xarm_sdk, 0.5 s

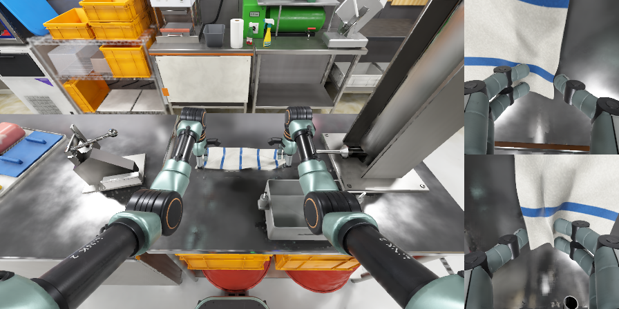R 637 -215 31, 0 0 -100, 100 1 0, 27, tips 0 -23 145, 12 21 146, -12 21 146. L 632 122 30, 0 0 -100, -100 -2 0, 27, tips 0 23 145, 12 -22 147, -12 -21 147. Base. Head 0 49. Camera 134 0 662, 65 0 -76, 0 -100 0
right.set_servo_cartesian([637.0, -215.0, 31.3, 179.7, 0.0, 90.8])
right.set_gripper_position(181)
right.move_thumb(0.0, -22.7, 145.5)
right.move_index(11.5, 21.3, 146.2)
right.move_middle(-11.5, 21.3, 146.5)
left.set_servo_cartesian([632.4, 122.5, 29.7, -179.8, -0.1, -88.9])
left.set_gripper_position(182)
left.move_thumb(0.0, 22.8, 145.4)
left.move_index(11.5, -21.5, 146.6)
left.move_middle(-11.5, -21.2, 146.6)
base.move(0.0, 0.0, 0.0)
head.move(-0.1, 49.1)

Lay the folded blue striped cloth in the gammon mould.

right.set_servo_cartesian([611.9, -273.2, 106.8, 175.0, -2.2, 70.6])
right.set_gripper_position(400)
right.move_thumb(0.0, -38.8, 145.5)
right.move_index(11.5, 37.7, 146.2)
right.move_middle(-11.5, 37.8, 146.5)
left.set_servo_cartesian([636.5, 122.2, 121.1, -176.0, -0.3, -88.9])
left.set_gripper_position(204)
left.move_thumb(0.0, 24.4, 145.4)
left.move_index(11.5, -23.1, 146.6)
left.move_middle(-11.5, -22.8, 146.6)
